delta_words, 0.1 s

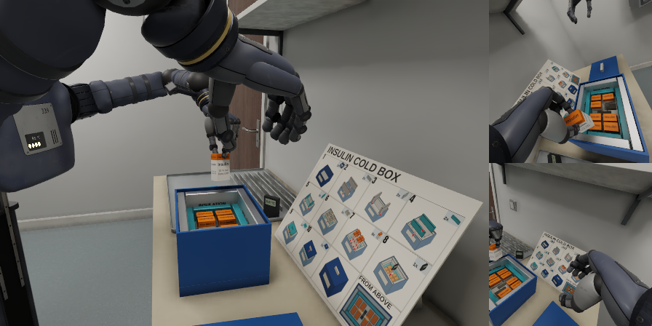R 9 65 363, 2 88 47, 85 -26 46, 44, tips 15 17 124, 21 76 125, 4 76 125, -13 76 121, -27 79 109. L -61 189 756, 4 98 -20, -67 18 72, 10, tips 15 -30 124, 16 -65 126, 6 -45 63, -10 -42 56, -22 -42 51. Base. Camera 435, 0 27 96, 100 -2 0

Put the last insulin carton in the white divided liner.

R right 0 tipaway 0 close 1t500500499m500499500r500500500l500500500 L left 3 down 1 near 34 tipnear 2 cw 9 close 10t501490497i501510497m500500500r500500500l501501501 B500500500
